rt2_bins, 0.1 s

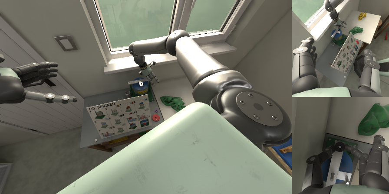R 614 -406 212, -5 -38 -92, -100 0 5, 20, tips 0 -21 144, 23 89 140, 0 17 146, -23 88 140. L 457 86 586, 23 -78 -59, -97 -15 -18, 126, tips 0 76 145, 23 -74 147, 0 -74 147, -23 -74 147. Base. Camera 115 -39 839, 46 -30 -84, -54 -84 0

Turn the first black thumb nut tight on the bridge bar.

0 129 129 129 126 128 123 245 128 128 128 128 128 128 128 128 128 128 128 128 128 129 128 128 128 128 0 128 128 128 128 128 128 128 128 128 128 128 128 128 128 128
